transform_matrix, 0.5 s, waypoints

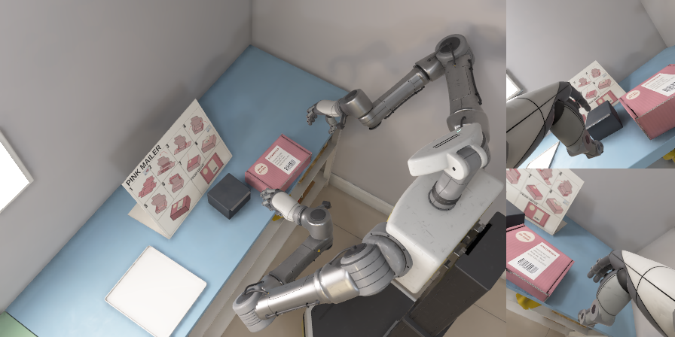R 583 -243 952, 0 -1 -100, 99 11 0, 65, tips 12 10 134, 25 91 135, 6 91 135, -11 92 132. L 504 112 924, 50 5 -87, -86 -9 -50, 43, tips 12 -10 134, 16 -92 135, 7 -47 80, -11 -43 71. Base. Camera -33 771 2527, 36 -38 -85, -72 -69 1
right matrix: -0.110 0.994 -0.004 0.583 0.994 0.110 -0.005 -0.243 -0.005 -0.004 -1.000 0.952; gripper: 0.065; thumb: 0.012 0.010 0.134; index: 0.025 0.091 0.135; middle: 0.006 0.091 0.135; ring: -0.011 0.092 0.132
left matrix: 0.109 -0.861 0.497 0.504 -0.994 -0.095 0.054 0.112 0.001 -0.500 -0.866 0.924; gripper: 0.043; thumb: 0.012 -0.010 0.134; index: 0.016 -0.092 0.135; middle: 0.007 -0.047 0.080; ring: -0.011 -0.043 0.071
base: 0.000 0.000 0.000

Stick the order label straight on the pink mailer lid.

done
